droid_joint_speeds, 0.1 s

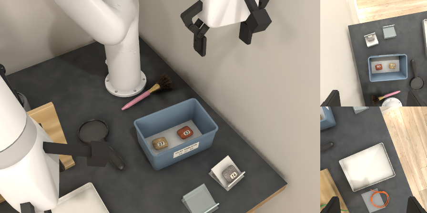R joints 31 3 7 108 5 62 -31, 458 3 266, 3 13 -99, 92 -39 -2, 89. L joints -46 -40 22 132 21 81 -41, 378 389 338, 14 -5 -99, -18 -98 2, 89. Camera 748 6 739, -56 36 -75, 55 84 0

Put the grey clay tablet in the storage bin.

[0.00, 0.00, 0.00, 0.00, 0.00, 0.00, 0.00, 0.00, -0.56, 0.17, 0.97, 0.26, 0.68, -0.81, 0.00, 0.00]
